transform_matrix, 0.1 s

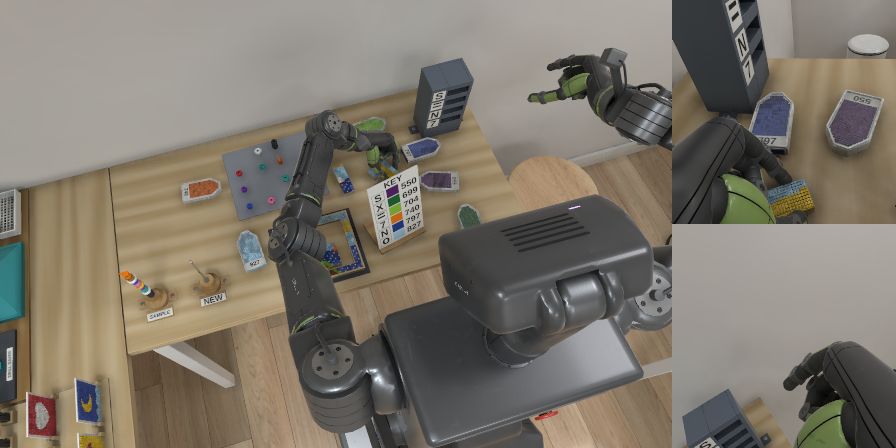R 450 -301 333, 58 49 -64, 65 -76 0, 47, tips 15 4 124, 15 89 126, 6 44 74, -10 40 66, -21 39 59. L 538 -48 17, -44 -23 -87, -46 89 0, 12, tips 15 -27 124, 15 -65 125, 6 -44 70, -10 -40 62, -21 -40 55. Base. Camera -48 221 1044, 42 -9 -90, -28 -96 -4
right matrix: 0.490 0.647 0.584 0.450 0.420 -0.762 0.493 -0.301 0.764 0.004 -0.645 0.333; gripper: 0.047; thumb: 0.015 0.004 0.124; index: 0.015 0.089 0.126; middle: 0.006 0.044 0.074; ring: -0.010 0.040 0.066; little: -0.021 0.039 0.059
left matrix: -0.770 -0.460 -0.443 0.538 -0.398 0.888 -0.231 -0.048 0.500 -0.002 -0.866 0.017; gripper: 0.012; thumb: 0.015 -0.027 0.124; index: 0.015 -0.065 0.125; middle: 0.006 -0.044 0.070; ring: -0.010 -0.040 0.062; little: -0.021 -0.040 0.055
base: 0.000 0.000 0.000

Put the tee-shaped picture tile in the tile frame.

right matrix: 0.489 0.647 0.585 0.450 0.420 -0.762 0.492 -0.301 0.764 0.005 -0.645 0.333
left matrix: -0.770 -0.460 -0.443 0.538 -0.398 0.888 -0.231 -0.048 0.499 -0.002 -0.866 0.020; gripper: 0.000; thumb: 0.015 -0.036 0.122; index: 0.016 -0.056 0.122; middle: 0.006 -0.044 0.067; ring: -0.010 -0.040 0.059; little: -0.020 -0.040 0.054
